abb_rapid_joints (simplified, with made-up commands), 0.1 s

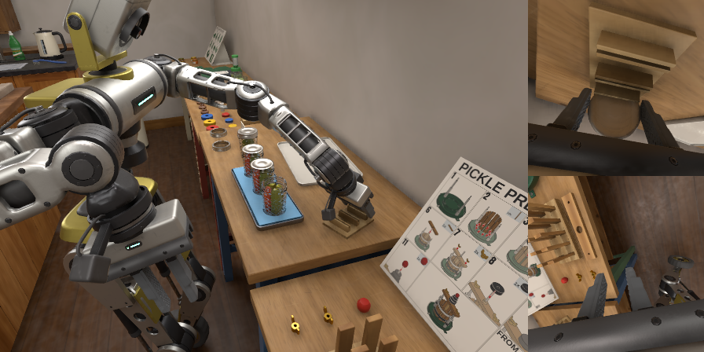R joints 102 105 -84 128 -88 90 95, 316 -421 1062, 29 0 -96, -91 -31 -28, 28. L joints 82 -12 -109 37 -118 80 -75, 615 40 895, 41 44 -80, -73 68 0, 67. Torso joints 437. Base. Camera 478 -705 1413, -12 86 -50, 99 12 -3
T_ROB_R: MoveAbsJ [102.3,104.5,-84.3,127.6,-88.4,90.3,94.9], v10, fine, tool0;
T_ROB_R: g_MoveTo 27.7;
T_ROB_L: MoveAbsJ [81.8,-11.7,-109.2,37.3,-118.1,80.2,-75.1], v10, fine, tool0;
T_ROB_L: g_MoveTo 67.1;
Set_torso [436.6];
Set_base [0.0,0.0,0.0];

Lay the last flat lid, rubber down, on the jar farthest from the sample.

T_ROB_L: MoveAbsJ [81.9,-11.6,-109.2,37.3,-118.0,80.2,-75.1], v10, fine, tool0;
T_ROB_L: g_MoveTo 62.2;
Set_base [0.0,0.1,0.0];
